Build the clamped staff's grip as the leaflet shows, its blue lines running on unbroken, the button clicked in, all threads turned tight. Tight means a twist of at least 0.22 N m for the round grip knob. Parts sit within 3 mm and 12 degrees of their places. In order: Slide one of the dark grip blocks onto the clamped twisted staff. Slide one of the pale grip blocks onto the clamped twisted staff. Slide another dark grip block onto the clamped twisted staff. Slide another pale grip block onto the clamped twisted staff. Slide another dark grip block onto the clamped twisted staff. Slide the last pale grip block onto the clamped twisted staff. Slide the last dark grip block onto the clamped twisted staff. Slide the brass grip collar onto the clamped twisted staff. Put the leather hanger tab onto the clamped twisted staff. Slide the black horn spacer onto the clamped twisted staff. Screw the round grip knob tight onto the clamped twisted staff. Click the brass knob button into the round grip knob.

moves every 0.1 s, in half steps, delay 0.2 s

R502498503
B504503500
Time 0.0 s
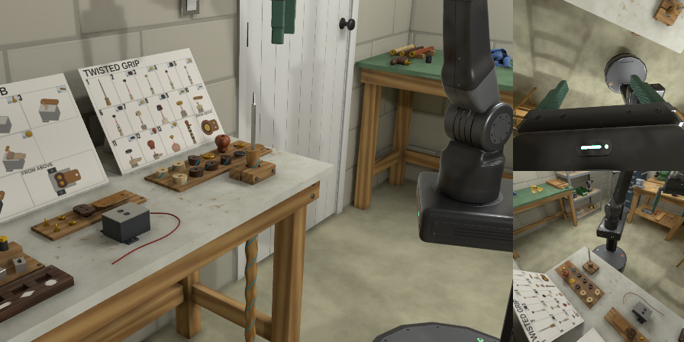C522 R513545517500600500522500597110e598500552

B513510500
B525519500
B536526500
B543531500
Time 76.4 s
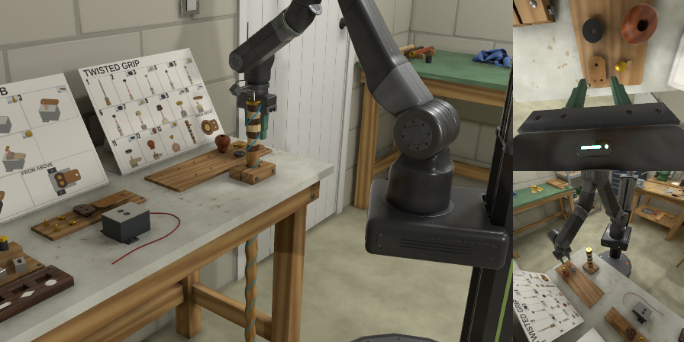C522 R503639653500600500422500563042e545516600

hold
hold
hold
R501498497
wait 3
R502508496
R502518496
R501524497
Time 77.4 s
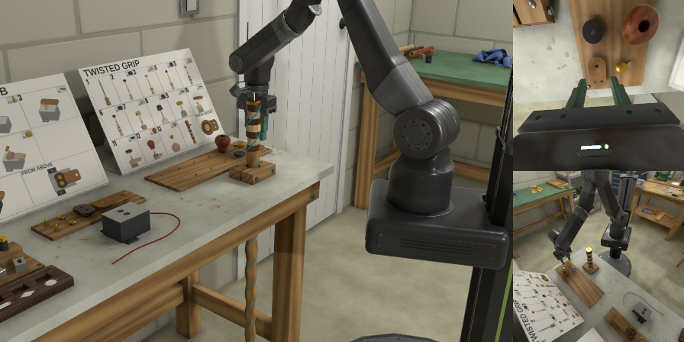C522 R503640653500600500422500563042e544517601

R502526499
R502524499
R502518499
R502508499
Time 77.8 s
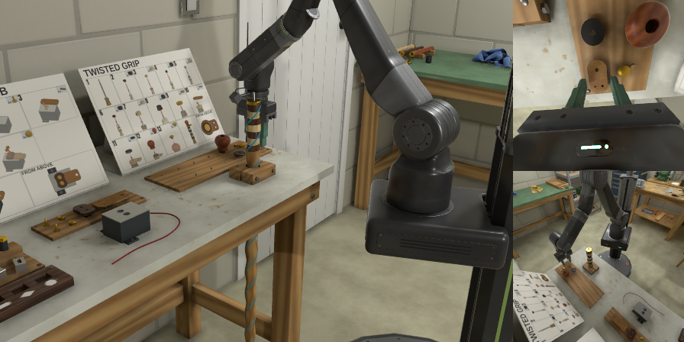C522 R503645653500600500422500563042e542519602

hold
R501498497
R501498497500498500460
R501498497500498500460
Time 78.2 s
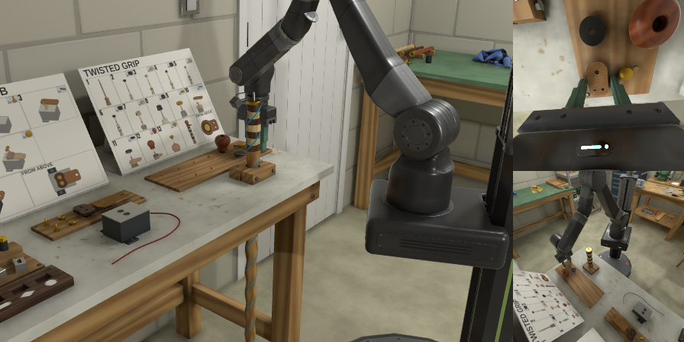C522 R503648653500600500422500563042e541520603

R502498499500500500460
R502498499500500500465
hold
hold
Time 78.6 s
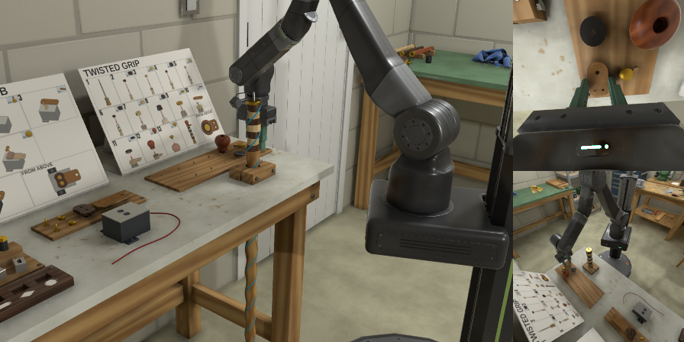C522 R503648653500600500422500562033e541520603

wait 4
R501484497
R501468497
R501450494
R504436491
R502420480
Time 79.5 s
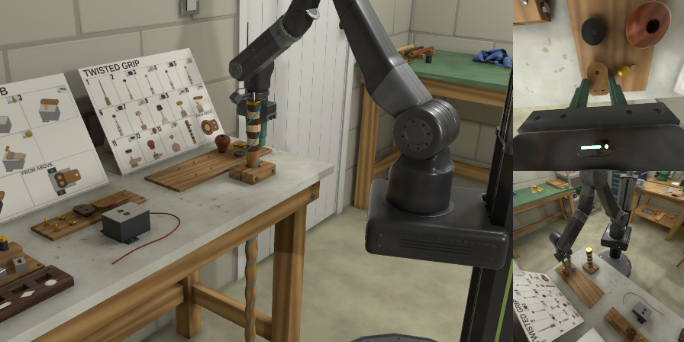C522 R503644653500600500422500562033e542519602

R501410468
R503406463
R503406463
R503406463
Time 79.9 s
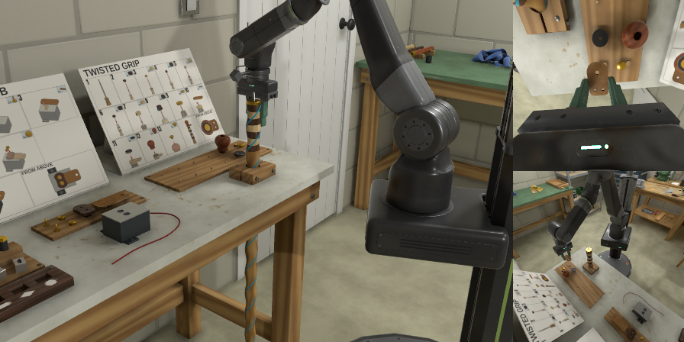C522 R503625648500600500422500562033e550511594

R502404461
R502406458
R502410454
R503428437
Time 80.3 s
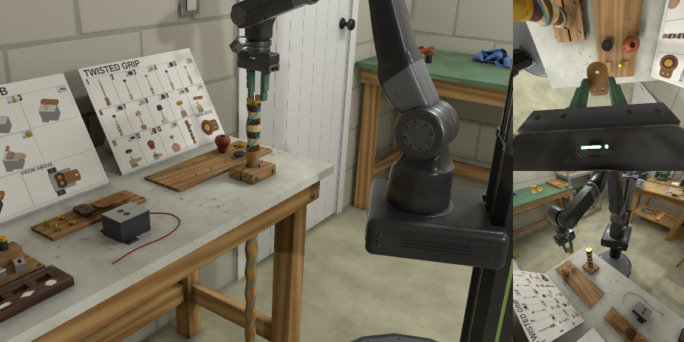C522 R504605640500600500422500562033e560502584

R504450420
R503474411
R503492411
R504502431
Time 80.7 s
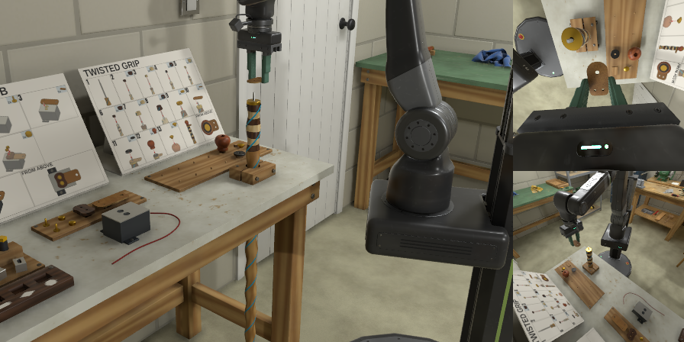C522 R504592628500600500422500562033e570497574

R503502456
R502500480
R501500494
hold
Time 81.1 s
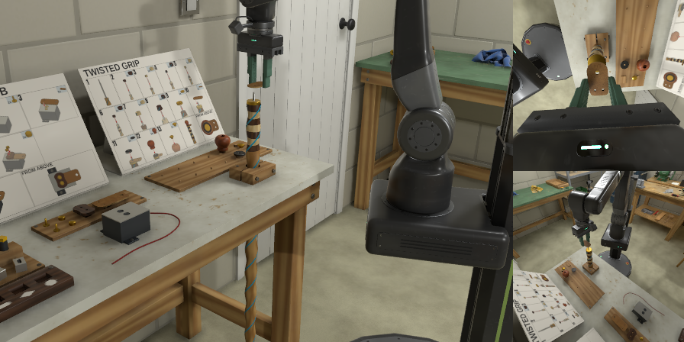C522 R504591612500600500421500562033e576495567

hold
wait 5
R500510500
R499522498
R501526497
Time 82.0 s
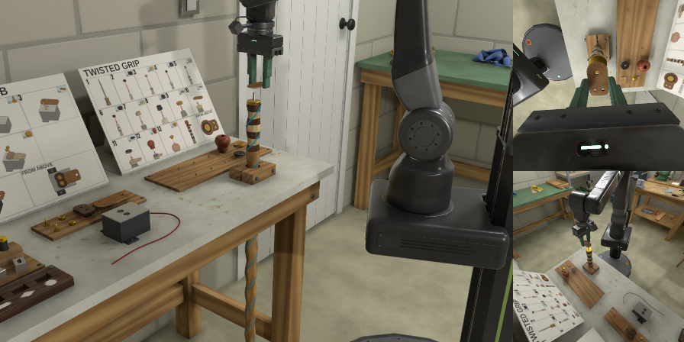C522 R504591612500600500422500562033e576495567

R501526497
R502526499
R500526500
R502514499
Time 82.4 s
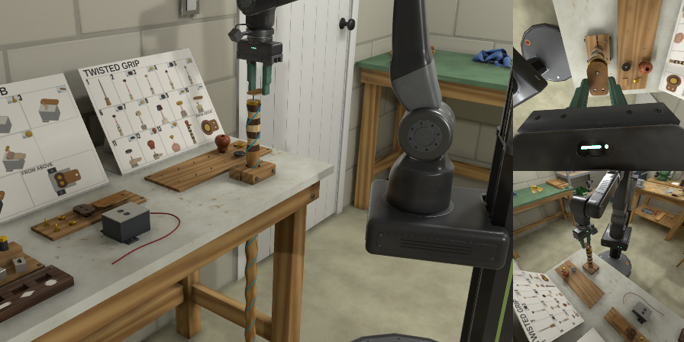C522 R504596612500600500422500562033e574496568

hold
hold
hold
R502498499500500500513
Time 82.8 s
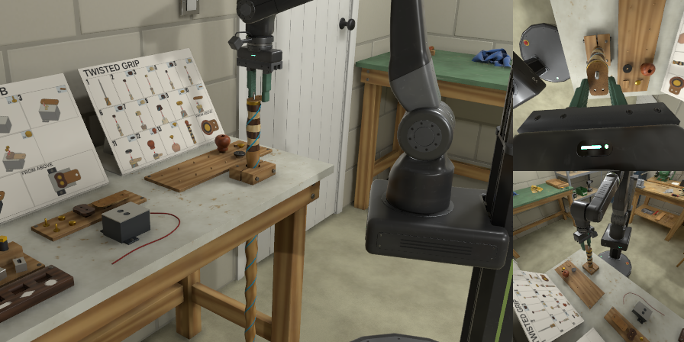C522 R504600612500600500422500562033e572496569

hold
hold
hold
hold
hold
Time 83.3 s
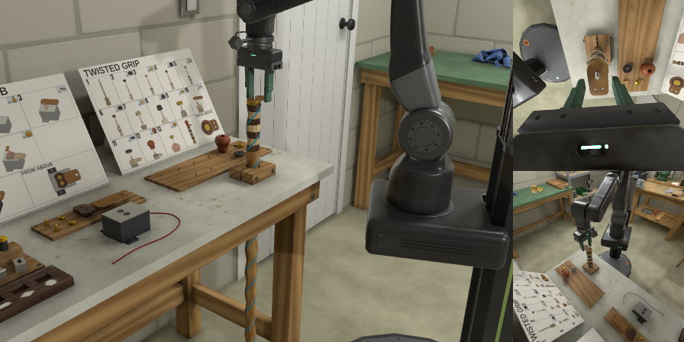C522 R504600612500600500422500562046e572496569

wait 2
R500484500
R501470502
R501460509501504502500
R502460522500510500500
R504472545500518500500
R504488566500526500500
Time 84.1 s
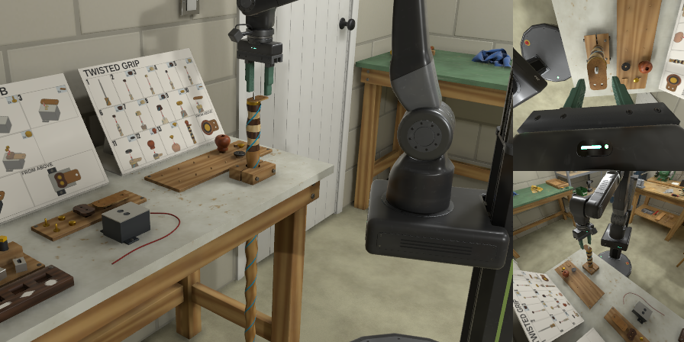C522 R504594613500600500422500563046e574495568

R500508571500530500500
R493530564500532500500
R486558545502534499500
R479578527502532499500
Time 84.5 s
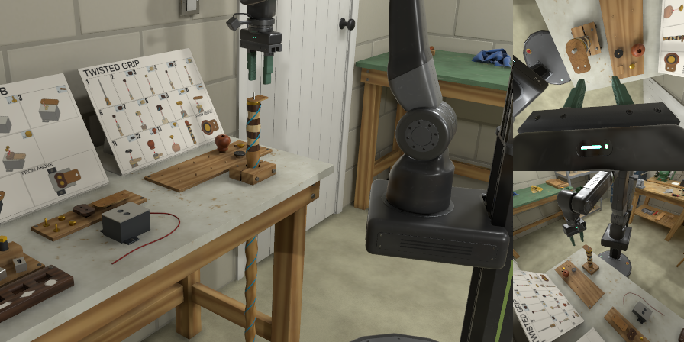C522 R504591626500600500435500576046e571497573

R476592515500530500500
R475596513501532502500
R475596513501532502500
R474594512501530502500
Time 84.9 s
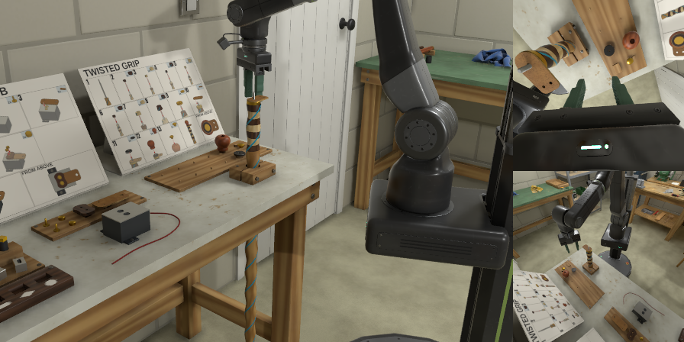C522 R500608633500600499455501589046e560502581

R476592510500530500500
R479584511500528500500
R484562508501520502500
R492536505501512502500
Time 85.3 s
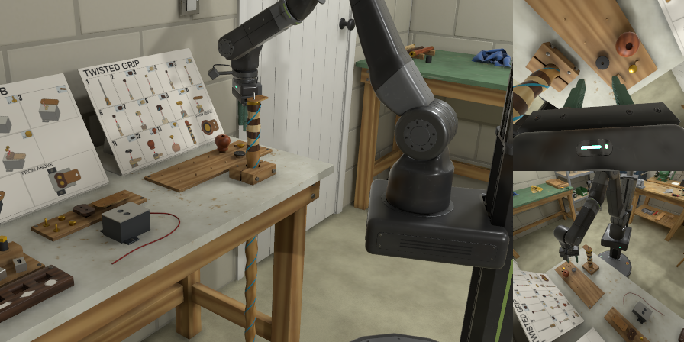C522 R495627636500600500475500597046e546511588

R498514501
hold
R501498497
hold
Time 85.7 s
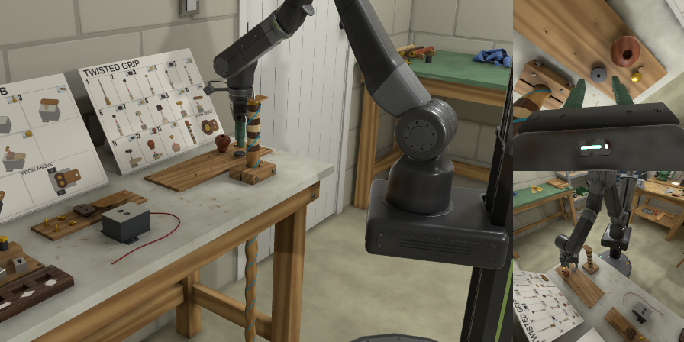C522 R492639638500600500488500599046e540516592

hold
hold
R502508499
R502518499
R500526500
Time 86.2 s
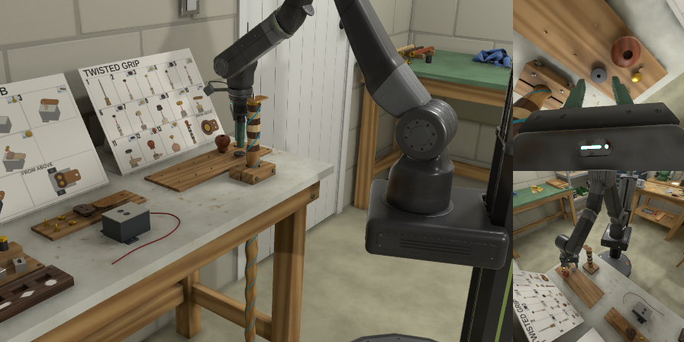C522 R491639638500600500488500599046e540516592

R500528500
R502524499
R503518498
hold
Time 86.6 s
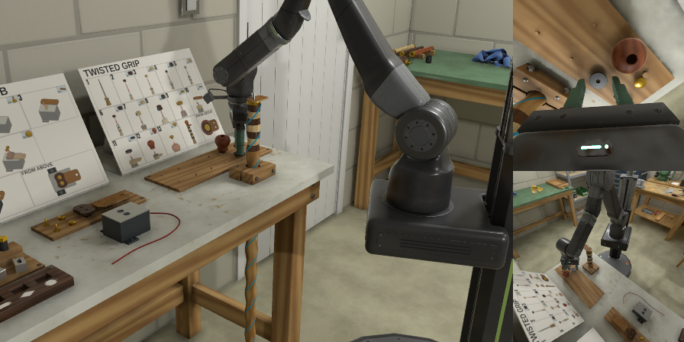C522 R491645638500600500488500599046e537518593

R502502499
hold
R502498499500502500460
R502498499500502500460
R502498499502500499460
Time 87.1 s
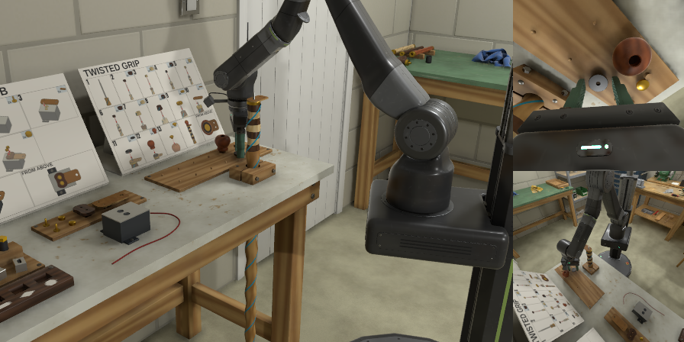C522 R491647638500600500488500599046e536519594

hold
R501500497500500500464
hold
hold
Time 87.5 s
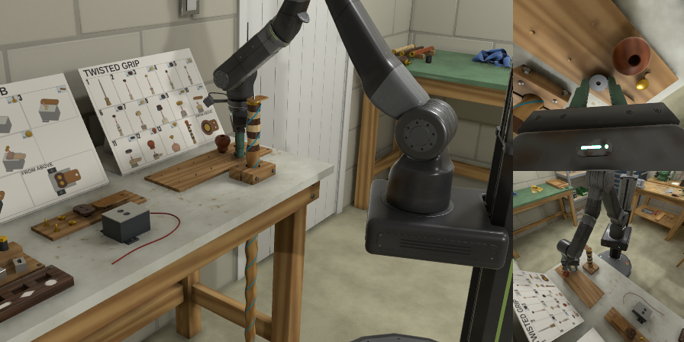C522 R491647638500600500489500599033e536519594

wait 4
R502484499
R502468499
R502448496501496502500
R503436493500492500500
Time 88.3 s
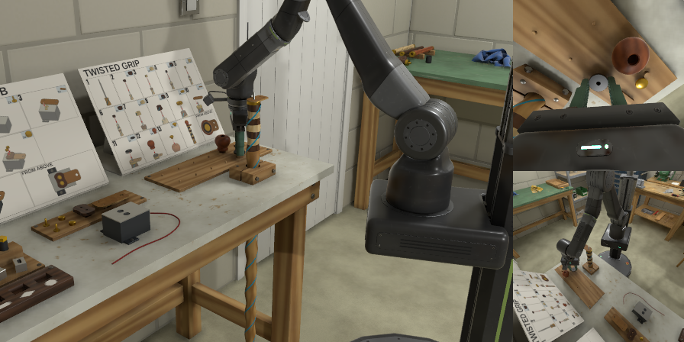C522 R491646638500600500489500599033e536519594

R505424485500482500500
R506416480500472500500
R508412476500466500500
R510414475500464500500
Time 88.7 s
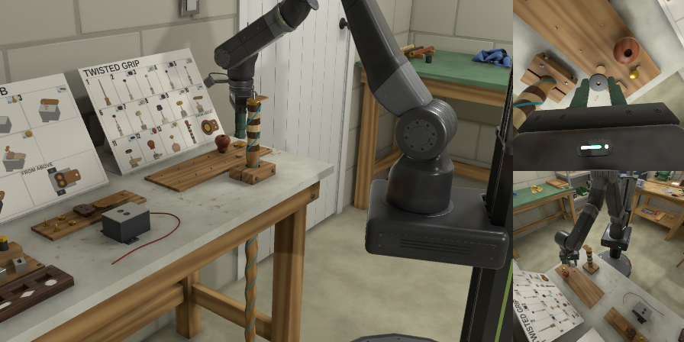C522 R492630636500600500479500598033e543512589

R509414473499466498500
R509414473499466498500
R508414476500466500500
R512416474500466500500
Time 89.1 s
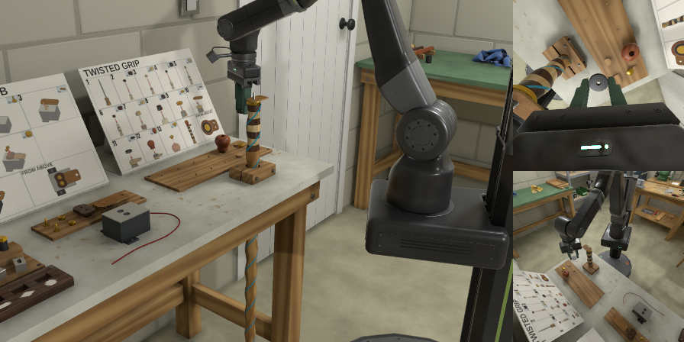C522 R494611630500600500454500589033e554505582

R513424461500466500500
R516436447500466500500
R524462433500472500500
R526486425500480500500
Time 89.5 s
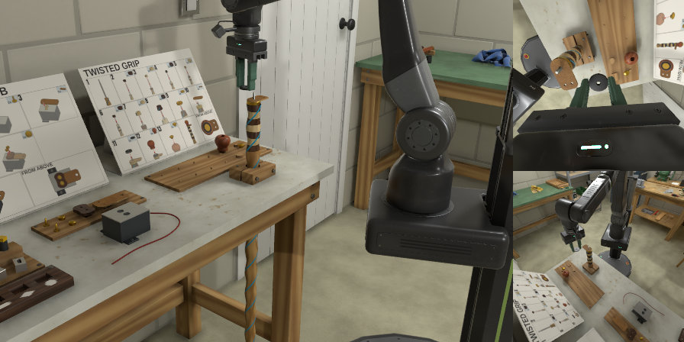C522 R496594623500600500432499574033e564499574

R521498439499486498500
R513502461497492499500
R507502481498496501500
hold
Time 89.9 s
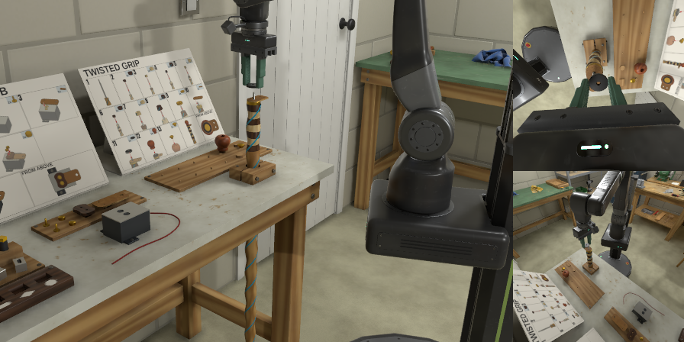C522 R500591609500600500422500563033e574496567

hold
hold
R500508500
R502516499
R502522499
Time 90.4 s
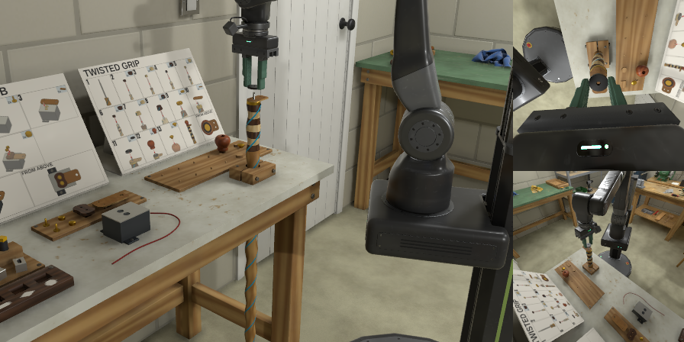C522 R501591608499600500422500562033e575495566

R502522499
R500522500
R500520500
R502512499
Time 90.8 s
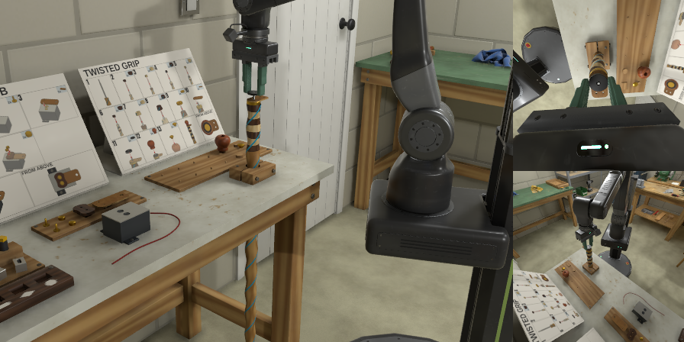C522 R501595608500600500422500562033e573496567

hold
hold
R502498499500500500513
hold
hold
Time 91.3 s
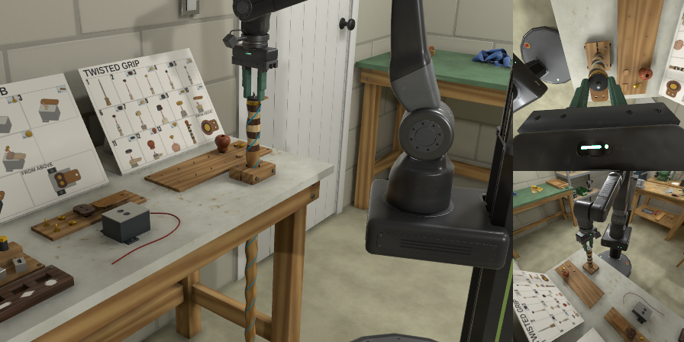C522 R501598608500600500422500562033e572496567

hold
hold
hold
R493496488
R483490477
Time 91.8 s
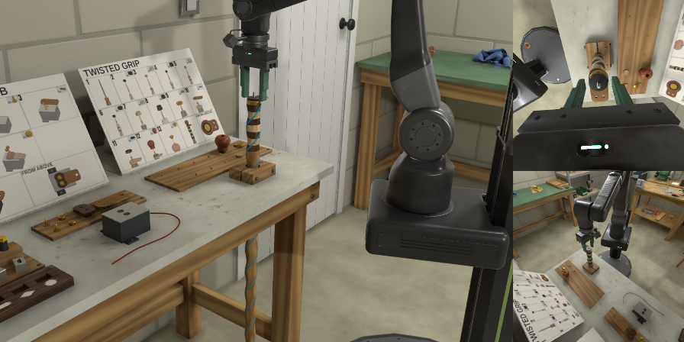C522 R501598608500600500422500562046e572496567

R470488467
R459492465500496500516
R451512486500492500500
R451534512500488500500
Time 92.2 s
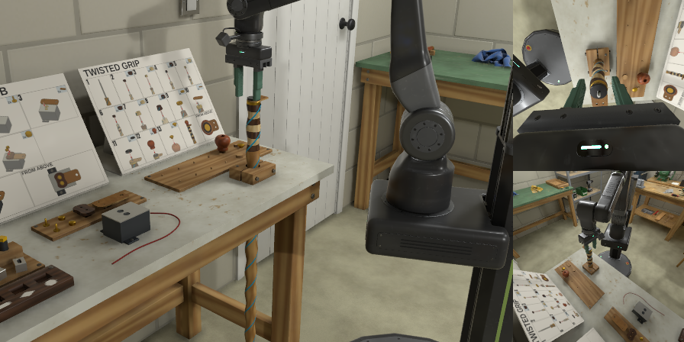C522 R496596603500600500421500562046e571496566

R449550535500482500500
R449558546500478500500
R459562559498478501500
R471560570499476503500
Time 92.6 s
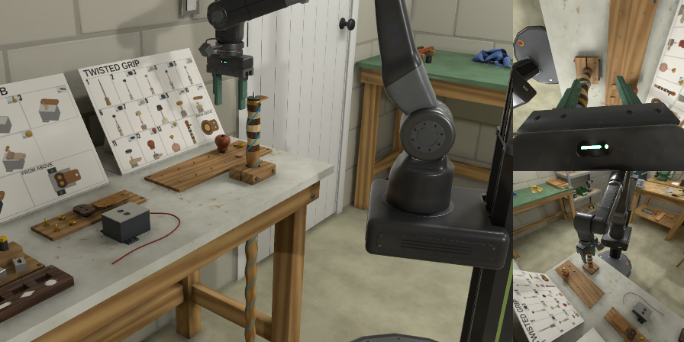C522 R484604607500600500415500552062e559500569

R485554578501474502500
R497550582501472502500
R502546586501472502500
R504546585501474502500
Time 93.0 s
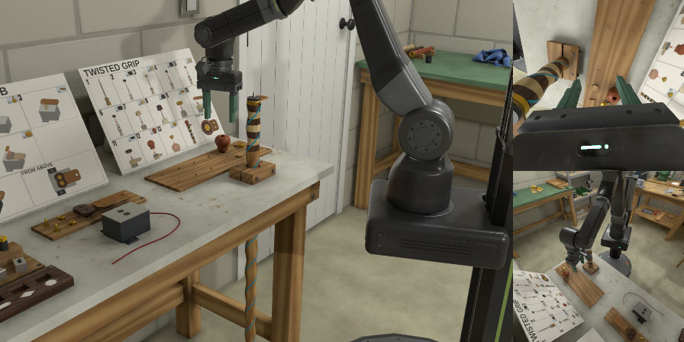C522 R478618622500600499406500535062e545508578

R502544582502476499500
R502540574502478499500
R504530554501482502500
R502518534501488502500
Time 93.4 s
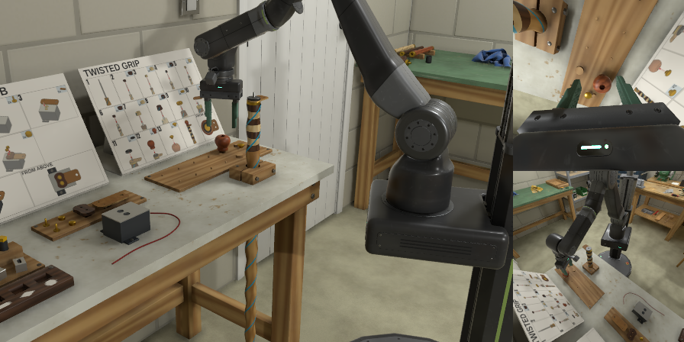C522 R479628641501600499401501516062e538516590

R501506513
hold
hold
hold
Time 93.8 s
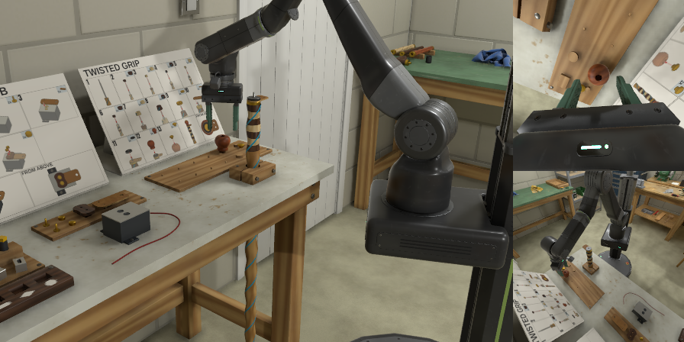C522 R479632648500600500400500509062e535521596

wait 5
R501512497
R502526499
R502538499
R502542499
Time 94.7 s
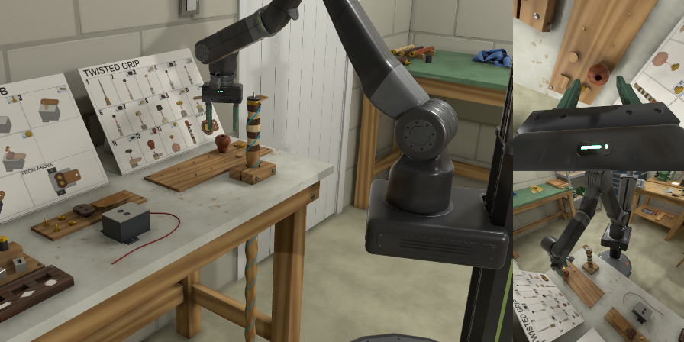C522 R479633647500600500400500509062e535521596

R502536499
R502526499
hold
hold
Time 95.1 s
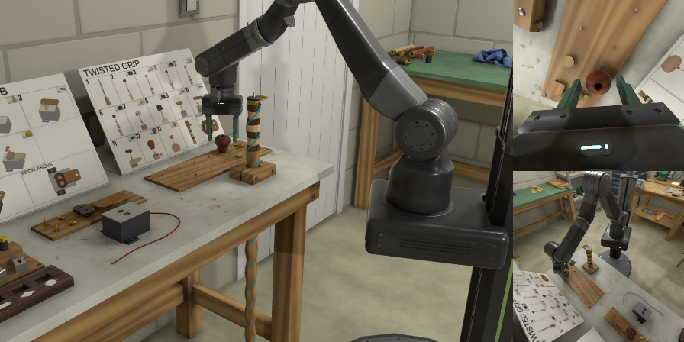C522 R479641648500600500400500509062e532525598

R501498497
R501500497500500500460
R502500499500500500460
R502498499500500500460
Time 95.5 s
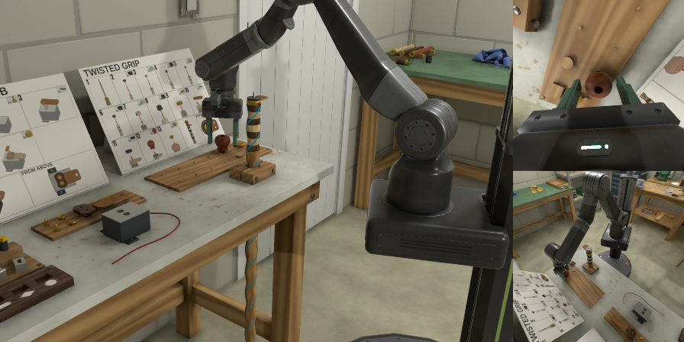C522 R479643648500600500400500509062e531525598

hold
hold
R502498499500500500460
R502498499501500502490
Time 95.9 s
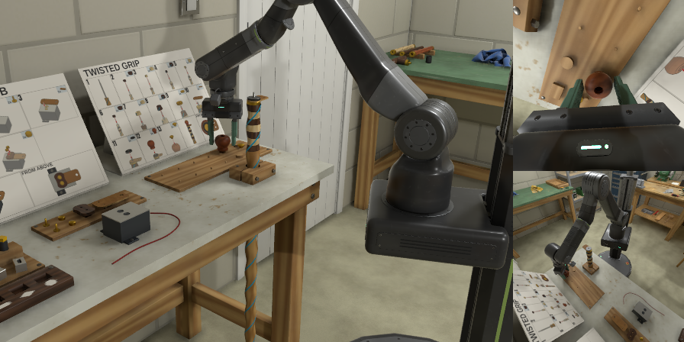C522 R479643648500600500400500509045e531526598

R502498499501500502490
R502498499500500500490
hold
hold
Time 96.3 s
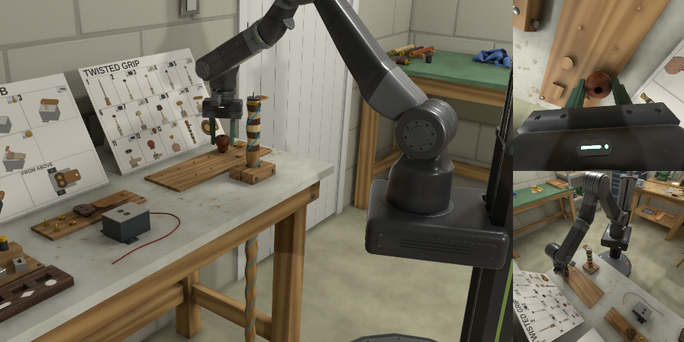C522 R479643648500600500400500509044e531525598

hold
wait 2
R501482497
R501462497
R503444493500494500500
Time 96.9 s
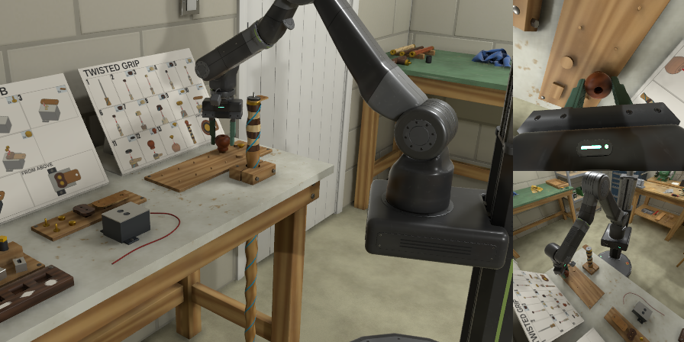C522 R479643648500600500400500509044e531525598

R507434489500486500500
R511430484500476500500
R512434478500468500500
R513436475500464500500
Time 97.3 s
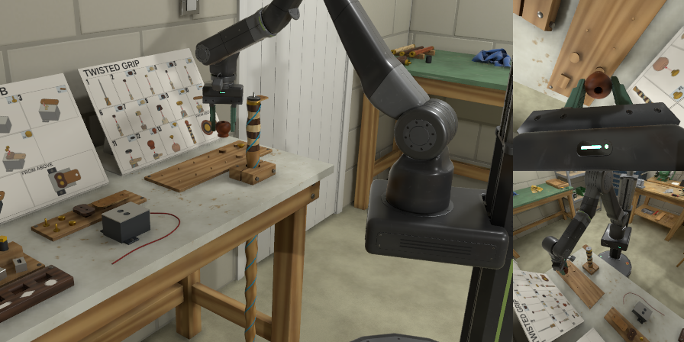C522 R480630646500600500400500501044e536520595

R515436474500464500500
R515436474500464500500
R515436474500462500500
R515436474499462498500
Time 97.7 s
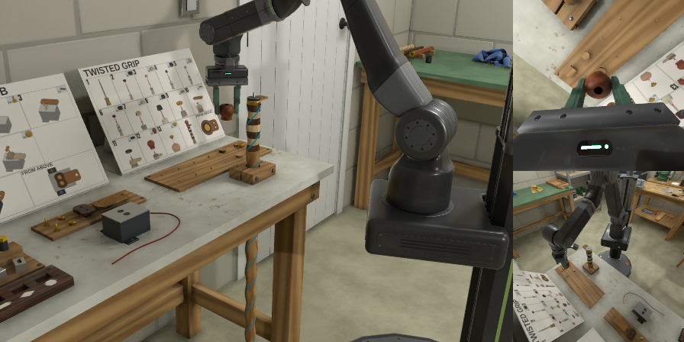C522 R482616641500600500403500475044e543513589

R516436476499464498500
R516436476500464500500
R516436473500464500500
R517438468500464500500
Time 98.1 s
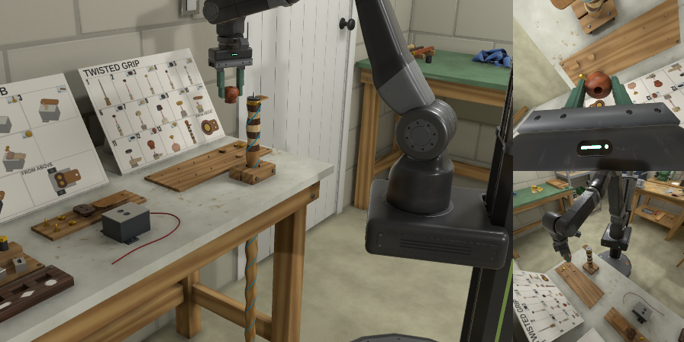C522 R485603636500600500414500448044e550507584

R521444463500464500500
R531454448500464500500
R539466431500468500500
R547482416500474500500
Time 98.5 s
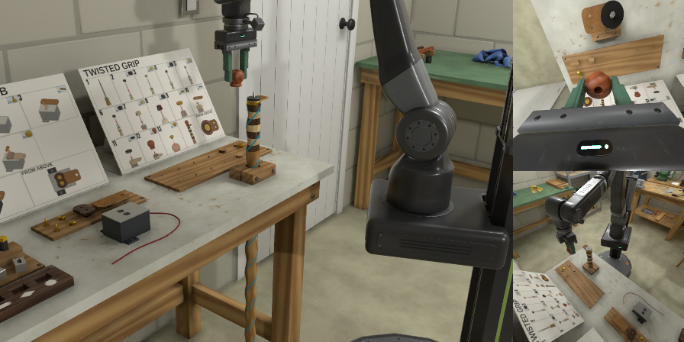C522 R490590629500600500432500427044e559502578

R547494416499478498500
R538500436497484499500
R524502459498490501500
R512502481
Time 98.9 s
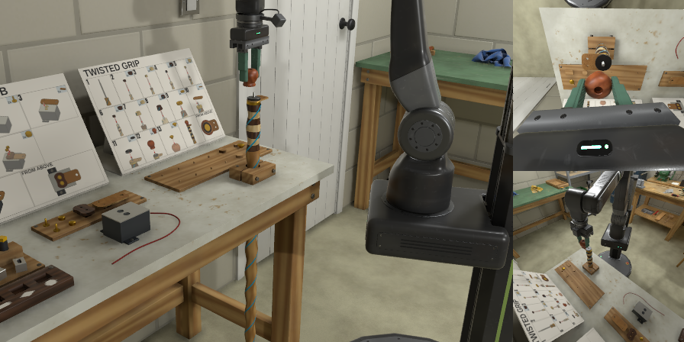C522 R499587611500600500448500415044e572496568

hold
hold
hold
hold
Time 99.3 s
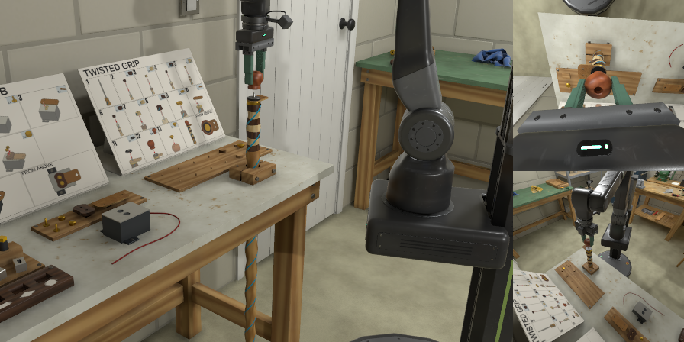C522 R501587608500600500450500413044e576495566

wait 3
R500506500
R500514500
R502516499
R502516499
R502514499
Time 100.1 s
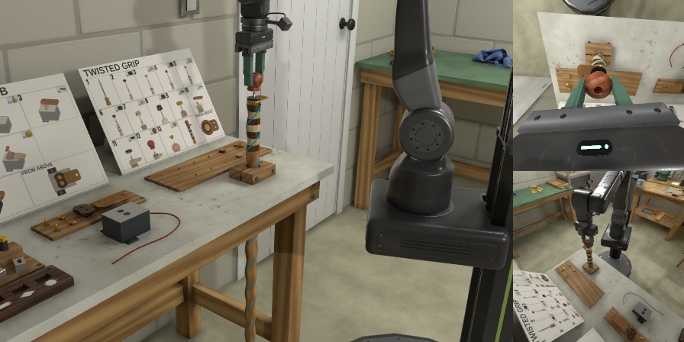C522 R501589608500600500450500413044e575495566

R502512499
hold
hold
R500502500500536500500
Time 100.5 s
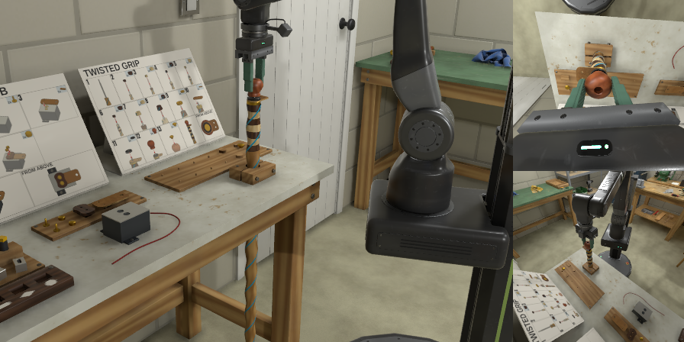C522 R501592608500600500450500413044e574495567

R500502500500574500500
R500502500500598500500
R500502500500610500500
R500502500500614500500
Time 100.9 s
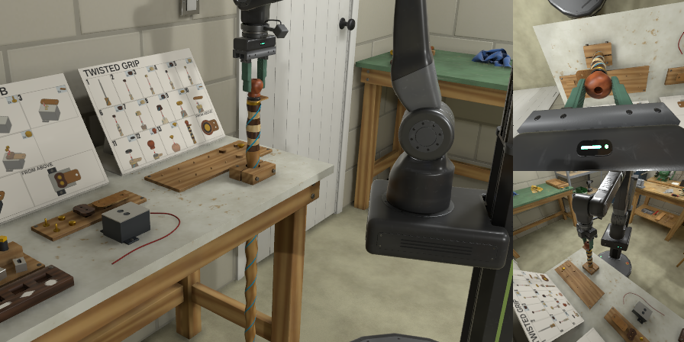C522 R501592608500600500429500430044e574495567

R500502500500616500500
R500502500500616500500
R500502500500616500500
R500502500500616500500
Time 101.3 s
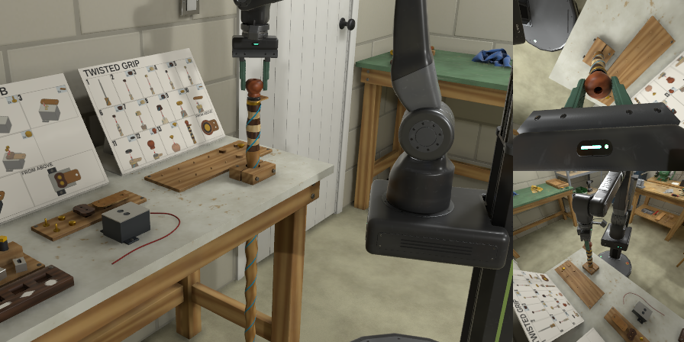C522 R501592608500600500400500507044e574495567

R500502500500614500500
R500502500500614500500
R502502499500616500500
R502502499500616500500
